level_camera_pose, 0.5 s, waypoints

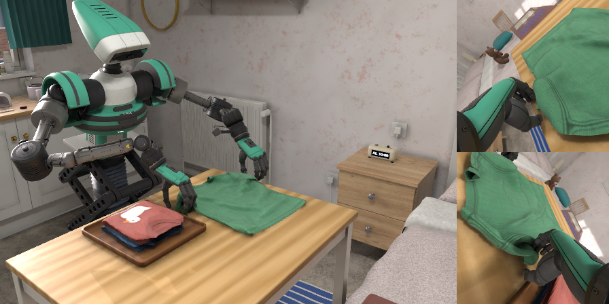R -166 586 1166, -2 99 -17, 99 0 -13, 46, tips 15 16 124, 21 77 125, 4 78 125, -13 78 122, -28 80 109. L 70 586 1386, -1 100 0, -71 0 70, 36, tips 15 -21 124, 21 -72 125, 4 -73 125, -13 -73 121, -27 -75 110. Base. Camera 604, -1 33 94, 100 2 0
R458647542498599483599500487046t500500500i500500500m500500500r500500500l500500500 L517647597499600500429500570036t500500500i500500500m500500500r500500500l500500500 B500500500

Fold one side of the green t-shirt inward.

R458647542499599483599499488037t500505500i500496500m500495500r500494500l500496500 L517647596499600500429500570026t500495500i500505500m500505500r500504500l500503500
